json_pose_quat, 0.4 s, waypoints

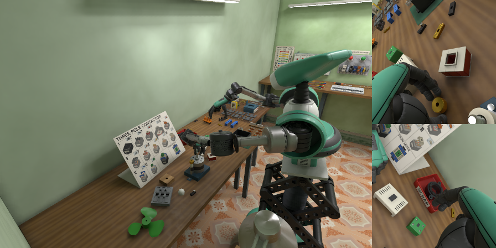R 493 -170 1008, 1 0 -100, 94 34 0, 88, tips 15 -5 125, 24 98 125, 7 98 126, -10 40 66, -21 39 59. L 540 56 820, 6 0 -100, 22 97 1, 30, tips 15 -24 125, 24 -69 125, 6 -69 125, -10 -40 66, -21 -39 59. Base. Camera 112 1028 1578, 42 -79 -44, -89 -45 -4
{"right": {"position": [0.493, -0.170, 1.008], "rotation": [0.003, 0.574, 0.819, 0.000], "gripper": 0.088, "thumb": [0.015, -0.005, 0.125], "index": [0.024, 0.098, 0.125], "middle": [0.007, 0.098, 0.126], "ring": [-0.010, 0.040, 0.066], "little": [-0.021, 0.039, 0.059]}, "left": {"position": [0.540, 0.056, 0.820], "rotation": [0.028, 0.113, 0.993, 0.002], "gripper": 0.030, "thumb": [0.015, -0.024, 0.125], "index": [0.024, -0.069, 0.125], "middle": [0.006, -0.069, 0.125], "ring": [-0.010, -0.040, 0.066], "little": [-0.021, -0.039, 0.059]}, "base": [0.000, 0.000, 0.000]}

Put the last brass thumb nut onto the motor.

{"right": {"little": [-0.021, 0.040, 0.059]}, "left": {"gripper": 0.015, "thumb": [0.015, -0.033, 0.125], "index": [0.024, -0.062, 0.125], "middle": [0.007, -0.060, 0.125]}, "base": [0.000, 0.000, -0.001]}
